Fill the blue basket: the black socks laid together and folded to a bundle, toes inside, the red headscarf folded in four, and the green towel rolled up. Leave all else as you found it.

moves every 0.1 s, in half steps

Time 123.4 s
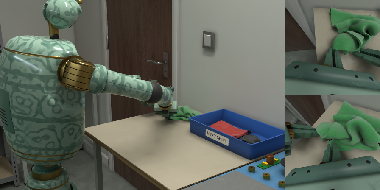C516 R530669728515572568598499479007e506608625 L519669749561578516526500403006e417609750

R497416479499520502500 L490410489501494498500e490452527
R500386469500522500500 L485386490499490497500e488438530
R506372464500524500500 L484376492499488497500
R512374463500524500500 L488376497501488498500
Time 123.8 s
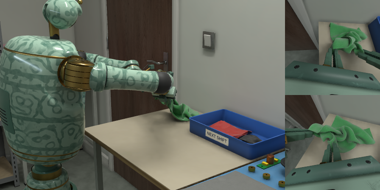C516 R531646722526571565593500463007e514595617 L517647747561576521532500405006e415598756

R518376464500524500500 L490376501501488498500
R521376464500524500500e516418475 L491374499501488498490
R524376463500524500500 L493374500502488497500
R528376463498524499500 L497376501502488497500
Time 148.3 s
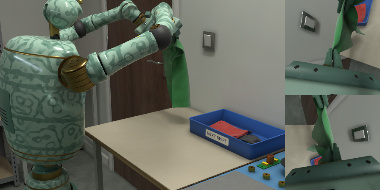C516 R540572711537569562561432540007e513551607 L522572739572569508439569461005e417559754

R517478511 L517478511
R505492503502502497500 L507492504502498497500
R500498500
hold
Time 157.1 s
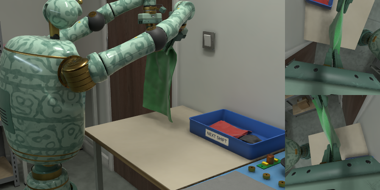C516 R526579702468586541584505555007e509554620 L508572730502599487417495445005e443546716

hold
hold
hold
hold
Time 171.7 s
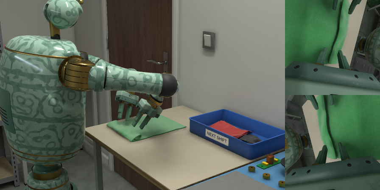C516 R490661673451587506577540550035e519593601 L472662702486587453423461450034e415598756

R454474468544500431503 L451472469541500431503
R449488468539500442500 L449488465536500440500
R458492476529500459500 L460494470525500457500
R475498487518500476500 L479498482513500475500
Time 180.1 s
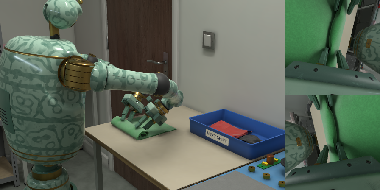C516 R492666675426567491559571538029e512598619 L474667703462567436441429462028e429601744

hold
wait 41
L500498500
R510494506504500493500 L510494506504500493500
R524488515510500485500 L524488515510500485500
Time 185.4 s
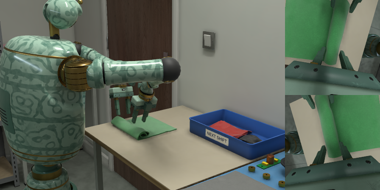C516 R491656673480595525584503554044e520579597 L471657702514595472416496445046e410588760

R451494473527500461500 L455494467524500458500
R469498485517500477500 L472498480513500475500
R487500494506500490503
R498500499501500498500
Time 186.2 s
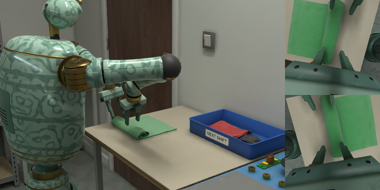C516 R485656671494594535583485554047e521576594 L467657699529594480417514446046e405587763

R507556504508500488500 L510556504508500488500
R505572503509500487500 L507570504509500487500
R503566502509500487487 L505564503509500487488
R505540503 L507538504506500490500
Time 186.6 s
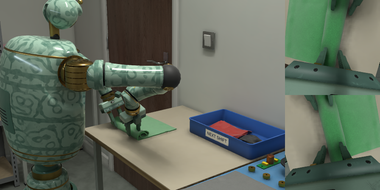C516 R487669671502592540581475553033e520585596 L469671700537592485419525447034e405596761

R508510505503500495480 L508510505503500495487
R513496506 L511498509
R515496507500500500490 L512498510499500502490
R515494507497502505490 L512496510497500505490
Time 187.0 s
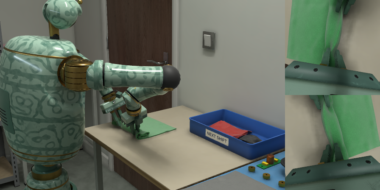C516 R489669673503591541581474553014e520586596 L471670701538591485419525447016e406596761

R512494508494502510493 L511496509495500511492
R507496504491500513493 L507498507493500515492
R503498502490498515500e499484509 L502500504490500515494
R502498501494500510500 L501500503494500510494
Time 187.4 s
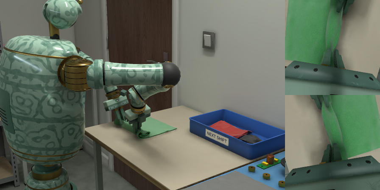C516 R490668674494593535583485554008e520583597 L472669702530593480417515446011e407594761

R497496498496500507500 L496498500496500507494
R480486487490500515500 L480488487491500518500
R463472476480500528500 L461474475483500530500
R454464471476500534500 L453464470477500535500
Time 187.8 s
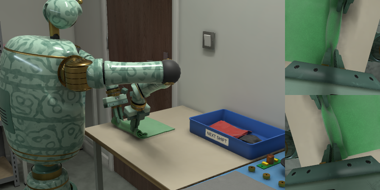C516 R486664671482595526584501554008e520581597 L467666699517595472416499446011e408592761

R458464473475498539500 L457464475475500539500
R493476493470498547500 L489476498471500550500
R530488517463500555500 L528490520466502557500
R544506531462500559500 L547506530462502559500
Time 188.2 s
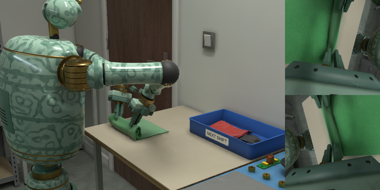C516 R487660671451587506577540549007e520583601 L468662699485587452423459450010e413591758

R543518530466500557500 L546518529465500556500
R529524521473500547500 L532522520472500544500
R517522514480500535523 L521520511480500532519
R506516506488500519500 L508514505488500519500
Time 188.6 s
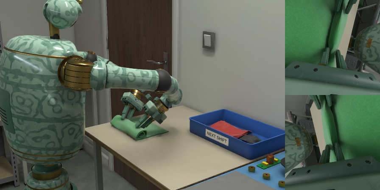C516 R493665675427568492560570539030e514594617 L474666703462568437440430461029e428598746

R502506501496500507500 L502508501
hold
L501498498
R508496505504500493500 L510494506504500493500
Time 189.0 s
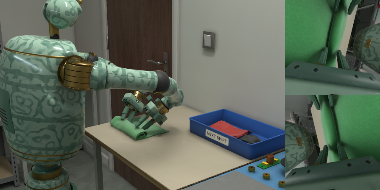C516 R493665675426567492560571538030e512596620 L474667704462567437441429461029e430599744

R522490514509500487500 L524490515509500487500
R530486519512500481500 L530484519512500481500
R532486520514500478507 L532484520514500478507
R520476510518500469500 L516476512519500470500
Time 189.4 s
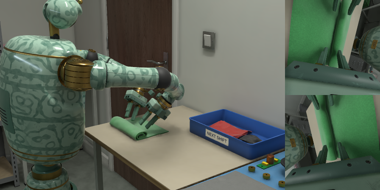C516 R499663679436577498569558544037e513592619 L481664708472577443431442456036e430596746

R498464496525500457500 L494464498526498460500
R481454485529500450506 L478454486531498451507
R463462476535500444500 L461464475535500444500
R450480466539500439500 L444480465539500439500
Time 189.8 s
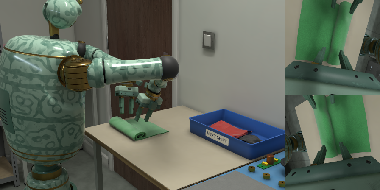C516 R494656675469594517583518553043e519578603 L475657705503593465418482446043e416586758

R443492463537500445503 L440490460533500445500
R447494471529500459500 L452494464524500458500
R466498483518500476500 L472498477514500474500
L489500491505500489503
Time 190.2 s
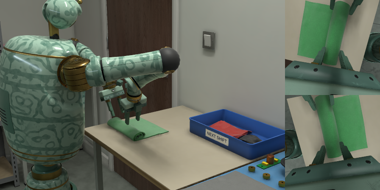C516 R485655670493594535583486554046e520570596 L467656699529594480417514446043e406583762

L497500498501500498500
R500500500500500500500
hold
hold
hold
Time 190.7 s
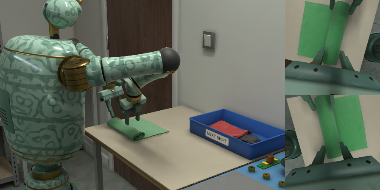C516 R485655670493594535583486554046e520570596 L467656699529594480417514446046e406584762

R495510497501500498500 L497510498501500498500
R490520494503500495500 L493522496503500495500
R487534491504500493500e501522510 L490534494504500493500
R488542492505500492500 L488542492505500492500
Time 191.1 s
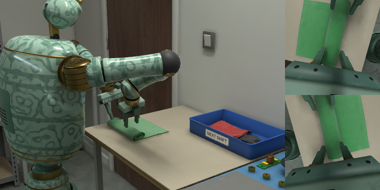C516 R484659669496593536583483553046e520573597 L466660698531593482418517446046e406586762

R488548492506500490500 L490546494506500490500
R490546494506502490500 L493546493506500490500
R493536496505502492500 L496536495505500492500
R498524499503500495489 L498524499503500495488
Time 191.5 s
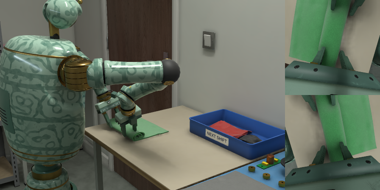C516 R482668668502592540582475552046e520582599 L464669697537592486419525447046e406594761

R505510503 L502510504
R508498505500500500486 L508500505500500500475
R512494508 L512496508
R512496508500500500490 L512496508499500502490
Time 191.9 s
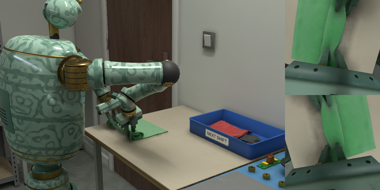C516 R483669669503591540581474552022e520582599 L466670698538591486419526447022e406594761

R513494509497500505490 L512496510497500505490
R513494506494500510493 L511496509494500510493
R508494503491500513493e498474511 L507496507491500513493
R503496502491500513495e498476511 L505496503490500515495
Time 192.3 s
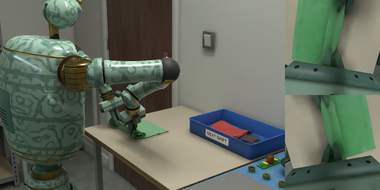C516 R486668671497593537583481553010e520579600 L468669699533593482418519447010e407592761

R500496500494500510495 L502498501494500510495
R498496499496500507500 L498496499496500507495
R491484492489500514500 L488486492490500515500
R480470487480500528500 L477470488483500530500
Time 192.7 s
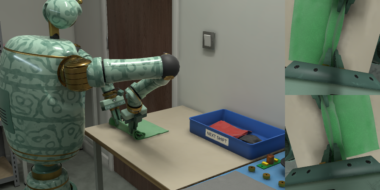C516 R485666670490594532584490554009e520576600 L467668699526594477417510446009e408590761

R473462483477500535500 L469464482479500536500
R473466483475498539500 L471466482475500539500
R496474495474498540500 L495476497474502540500
R520486513472500544500 L524484515473502542500
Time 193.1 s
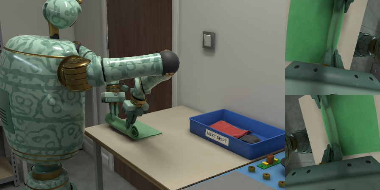C516 R482660668466593516582521553009e520574600 L463661696501593462418479447008e410587761

R537498524472500544500 L539496525472500544500
R540506526472500544500 L542506527472500544500
R537516524472500544500 L540518526473500542500
R533522523476500542500 L535524523474500540500
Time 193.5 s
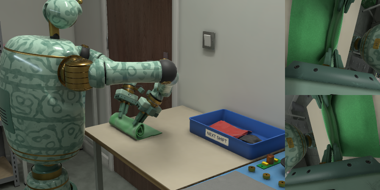C516 R490661673439579499571555545008e517585611 L471662702474579444430445455008e422592753

R524524518481500533500 L525522516480500532500
R512518510486500522524 L515518510487500520524
R503510502494500510500
L500504500501500503500
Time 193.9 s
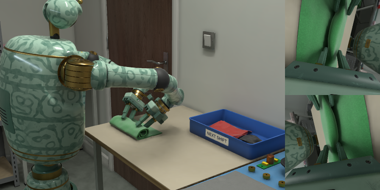C516 R493665676426567491559571538032e512594622 L475666704462567436440429462032e431598744

L499500502
L500500500500500500500
hold
hold
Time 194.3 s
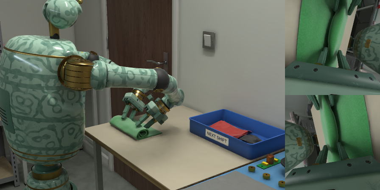C516 R494665676426567492560571538032e512594621 L475666704462567436441429462032e431598743

hold
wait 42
R502498501 L502498501
R513492509505500492500 L513492509505500492500
R525488516511500483500 L525488516511500483500
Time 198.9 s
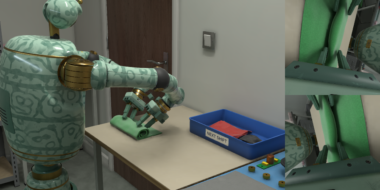C516 R496664677429570493562567540032e512593621 L477665705464570438438433460032e431597744

R532484520513500480500 L531484522513500480500
R529484518514500478506 L529482518514500478506
R513474506519500467500 L510474506521500471500
R491462492525500457500 L488462492527500458500
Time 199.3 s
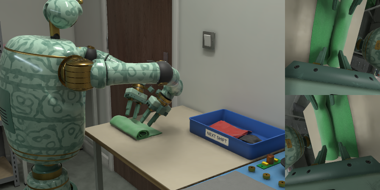C516 R500660679444583502574549547038e515586617 L481661708478583448427451452038e428591748

R476454482530500453505 L474454486530500453505
R461468475532500449500 L458466476532500449500
R450484466534500446500 L448484467534500446500
R444492465533500448503 L442492461531500448503
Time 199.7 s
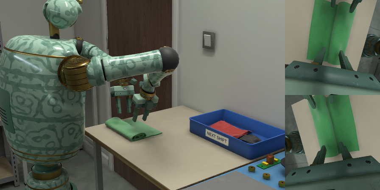C516 R492655674478595523584506554046e519570601 L473656703512595470416494445046e412582760

R448494469527500461500e495458485 L450494463524500458500
R461498480519500474500e499490490 L467498474516500472500e487490506
R484500492510500488500 L486500489507500485500
hold
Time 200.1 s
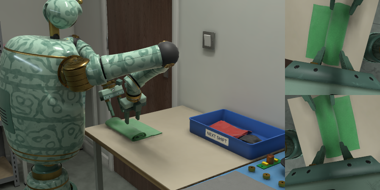C516 R485654670493594535583486554046e519565599 L467655699529593480417514446046e407579762

R498502499
hold
hold
R495508497501500498500 L496510495503500499500
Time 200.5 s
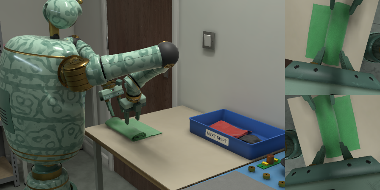C516 R485654670493594535583486554046e519565599 L467655699529593480417514446046e407579762

R488520492503500495500 L490522494503500495500
R483534489504502493500 L485534490504500493500
R483544489505502492500 L483542489505500492500
R485548490506500490500 L486548489506500490500
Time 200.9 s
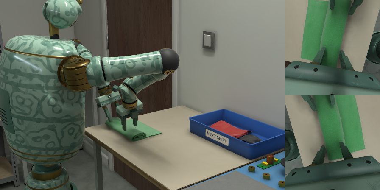C516 R482662668498593537583480553046e519571600 L464663697534593483418520447046e408584762

R487548491506500490500 L488548492506500490500
R490538494505500492500 L493536496504500493500
R495524497503500495489 L497524498503500495490
R503508502 L503510502
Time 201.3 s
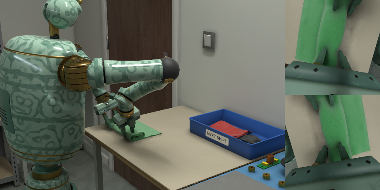C516 R481669667503591540581474552035e520580601 L463670696538591486419526448036e408591761

R508500505500500500490 L508500505500500500490
R512494508500500500490 L512494508500500500490
R513494509500500500490 L513494509500500500490
R513494509497500505490 L513496509497500505490
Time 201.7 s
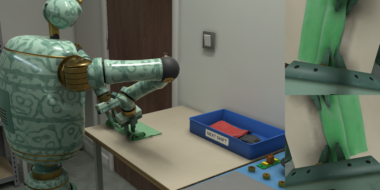C516 R483668669503592540581475552016e520579601 L465669698538591486419526447017e408590761

R512494508494500510490 L512494508494500510491e507480500
R507494504491500513492 L508494505491500513491e511478498
R503496502491500513494 L503496502490500515494
R502496501495500508495 L502498501494500510494
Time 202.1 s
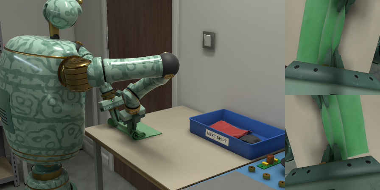C516 R485667670494593535583485553009e520576601 L467668699529594480417514446009e410587761

R498496499496500507495 L498496499496500507495
R488484490489500517500 L485484493490500515495
R477470483482500529500 L474472486483500527500
R470462481477500535500 L466464479477500535500
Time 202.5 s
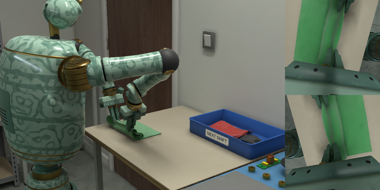C516 R482663668481594527584501554008e519572601 L463664697517594472416499445008e410584761

R471466482475498536500 L470466481478500538500
R499474497473498539500 L497474501476500542500
R530484519472500544500 L529486521473500542500
R547496530473500547500 L551498532472500544500
